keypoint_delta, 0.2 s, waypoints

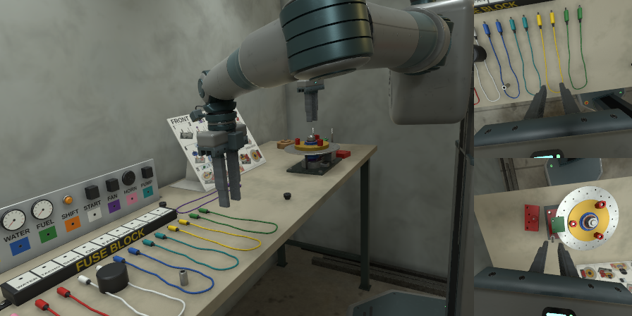R 307 210 1435, 0 100 0, -76 0 -65, 26. L -42 277 733, 1 100 1, 57 -1 82, 34. Base. Camera 394, -2 24 97, 100 9 0

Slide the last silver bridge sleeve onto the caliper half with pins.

R500500500 L466514449491501502507499492 B500500500
